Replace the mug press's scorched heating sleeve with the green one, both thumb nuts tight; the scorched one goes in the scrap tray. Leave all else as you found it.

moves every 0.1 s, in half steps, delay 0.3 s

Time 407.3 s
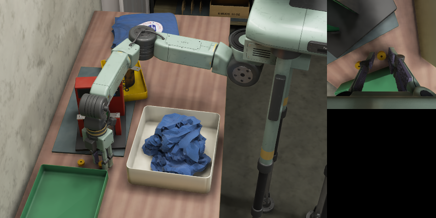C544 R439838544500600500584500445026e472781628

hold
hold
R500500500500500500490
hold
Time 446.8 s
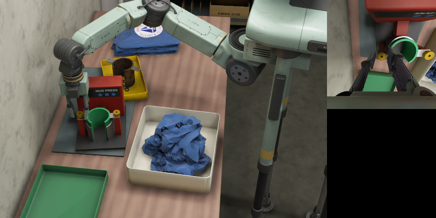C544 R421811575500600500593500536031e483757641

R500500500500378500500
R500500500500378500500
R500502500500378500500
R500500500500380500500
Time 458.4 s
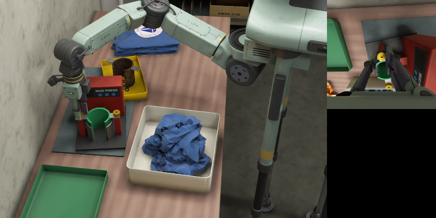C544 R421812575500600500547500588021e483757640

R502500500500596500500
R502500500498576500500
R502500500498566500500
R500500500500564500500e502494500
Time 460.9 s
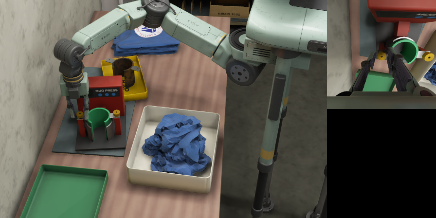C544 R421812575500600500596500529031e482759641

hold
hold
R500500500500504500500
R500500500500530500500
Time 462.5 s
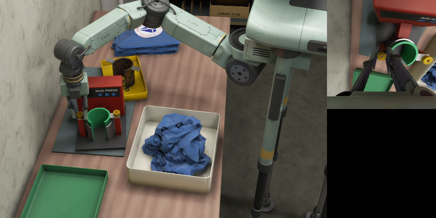C544 R421812575500600500599500513033e483757641

R502460500
R514448499
R530448500500500500540
R546456499500500500540e517484519
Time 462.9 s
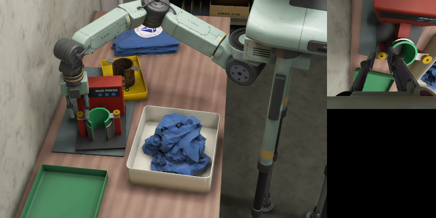C544 R421809575500600500599500513033e483755640

R556464497500500500540e511502525
R566470498500500498540e514502531
R574470498500500498540e522488531
R570472498500500500538e525480525
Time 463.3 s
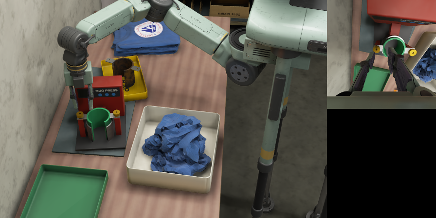C544 R428799575499600500599501513040e487752644

R560476499e521484519
R546482499e517488515
R532488498
R516496499
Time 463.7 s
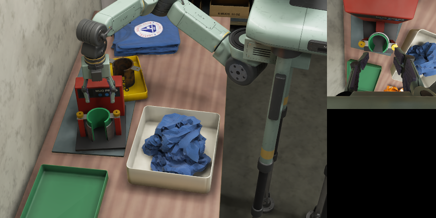C544 R444792574499600500599501513079e492749650

hold
hold
hold
hold
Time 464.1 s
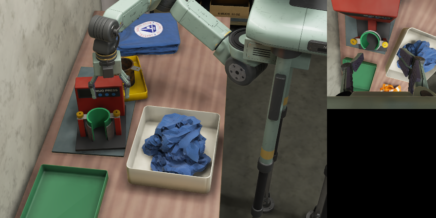C544 R449791574499600500599501513090e493748651

hold
hold
hold
hold
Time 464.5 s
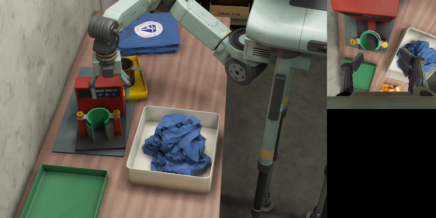C544 R449791574500600500599500513090e493748651

hold
hold
hold
hold
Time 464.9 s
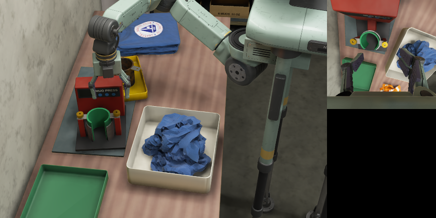C544 R449791574500600500599500513090e493748651

done
